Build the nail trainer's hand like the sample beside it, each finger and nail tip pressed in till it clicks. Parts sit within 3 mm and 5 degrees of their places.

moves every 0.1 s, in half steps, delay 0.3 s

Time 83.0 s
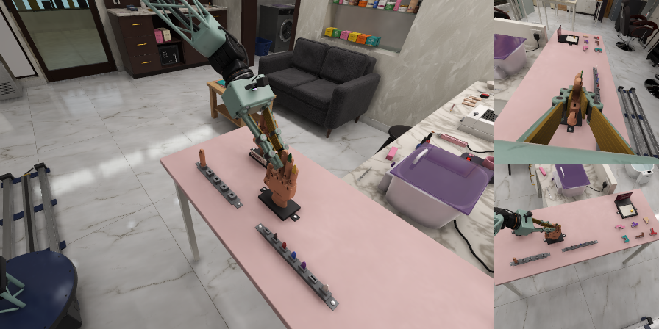C542 R528598371548564440422499438018e402470391

hold
R500500500500500500510
R500500500500500500509
hold
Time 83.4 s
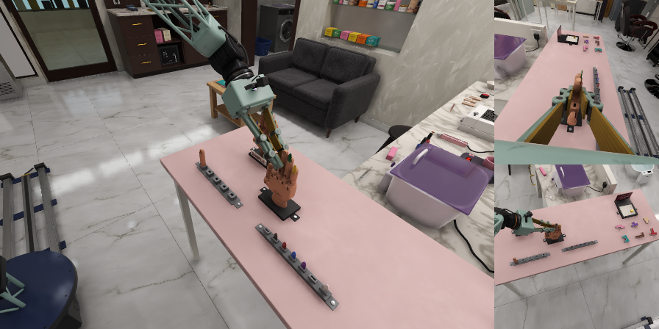C542 R528598371548564440422499437018e402470390

hold
R500500502
R494494509
R486484517
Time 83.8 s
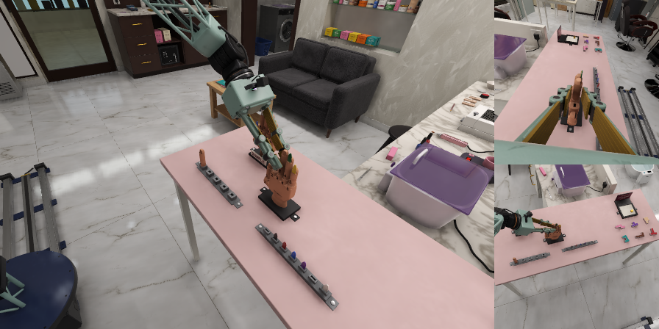C542 R528598371548564440422499437027e402470390

R477472527
R472464532
R465464524
R460470513500500502491
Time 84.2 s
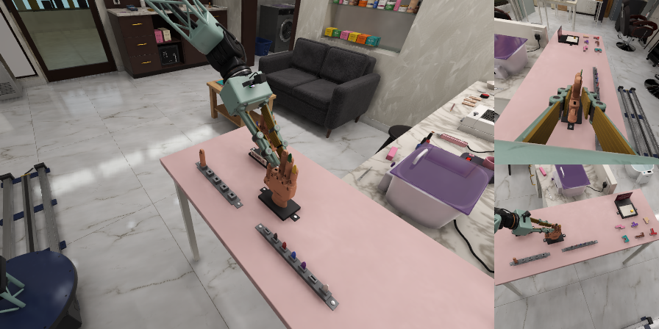C542 R526596374548564440422500437027e401468391

R459490482
R463510448
R476534422
R488546413500502500500
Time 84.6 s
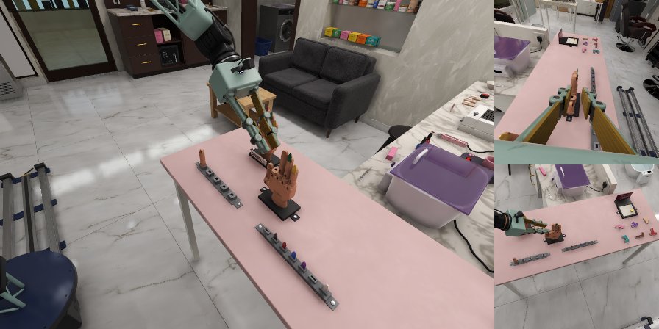C542 R518589378549563440423500436027e395459395

R499554411
R507556413
R517560416
R524562419498500500500
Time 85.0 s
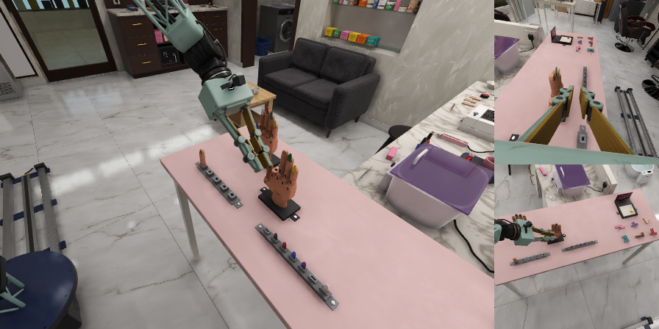C542 R514595364549563440423500437018e397455387

R531560425499500498500
R536562428
R541560434
R543558441499498498500
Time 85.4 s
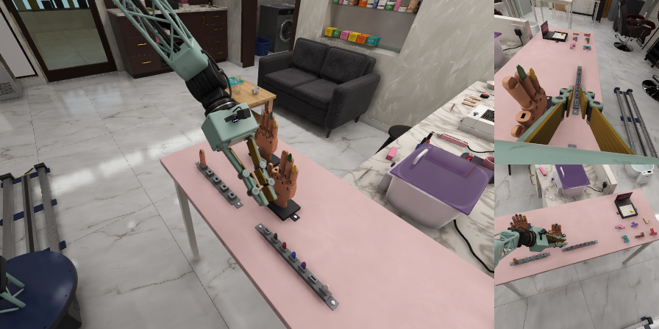C542 R518610343548563439422499437018e404464377

R536546455
R526534469
R516516483
R510508492
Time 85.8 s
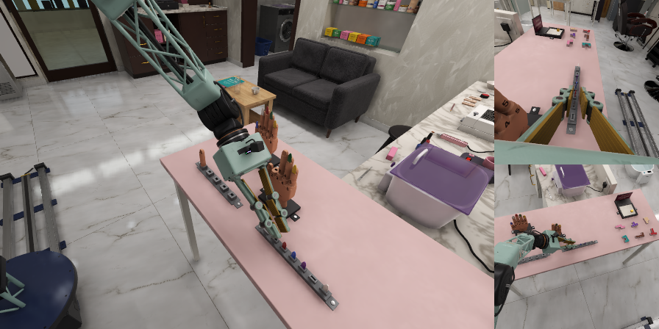C542 R526621331548563438422499438018e411478368

R505502497
hold
hold
R501498502500500500482
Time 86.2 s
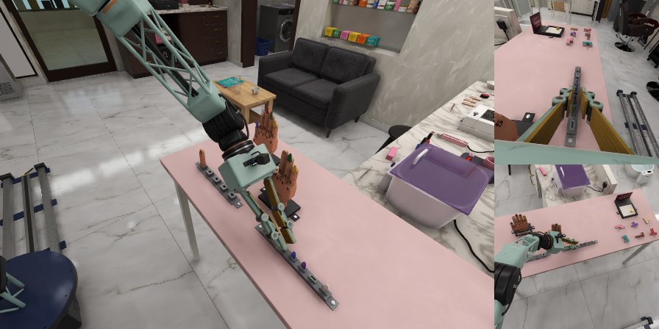C542 R530626326549562439422500437018e413484364

hold
R500500500
hold
hold
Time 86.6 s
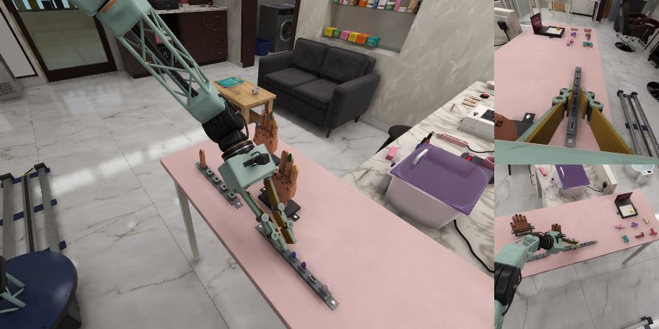C542 R530626326549562439422500437015e413484364

hold
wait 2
R500484502
R499462504
R498430518
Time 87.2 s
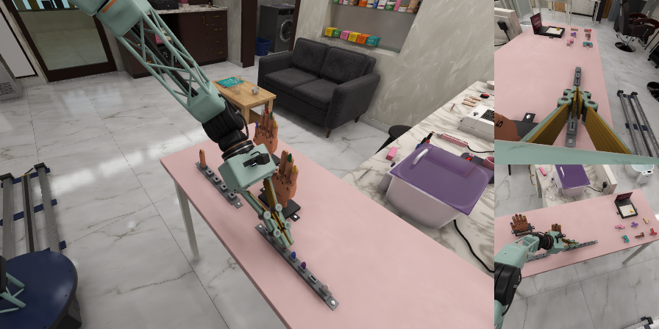C542 R530626326549562439422500437001e413484364

R498412533
R498404549
R498408557
R498412565
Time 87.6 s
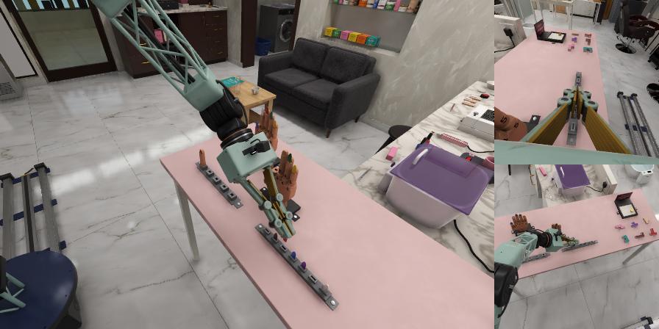C542 R530618327550562439423500437001e411477365

R497414569
R498416574
R497420573
R498424576
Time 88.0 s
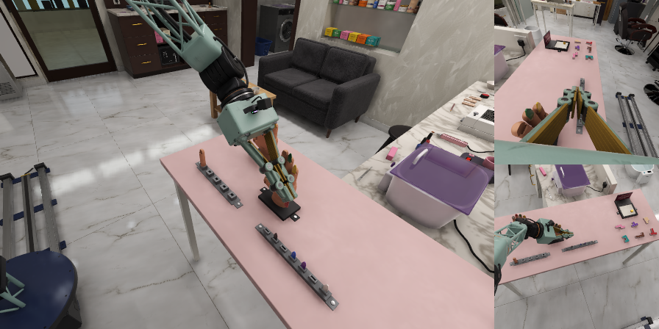C542 R529598339550562439422500437001e405463371

R498430578
R499450572
R498478557
R500510535
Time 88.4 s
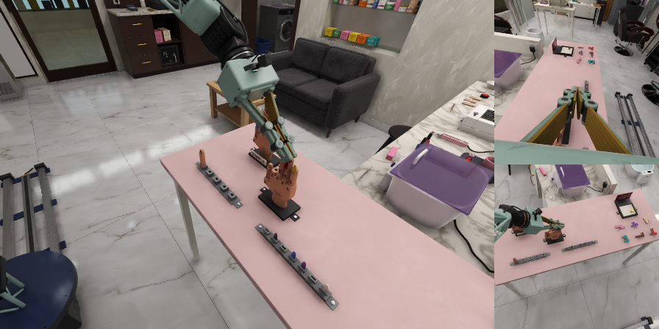C542 R528578358549562439422500437001e398454380

R501530515
R501530502
R500518500
hold
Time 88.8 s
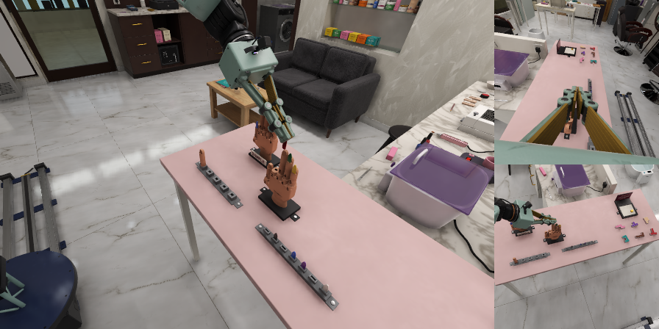C542 R528575369548562438422499438001e396454387

R500502500
R500502500502500500500
hold
R502500500
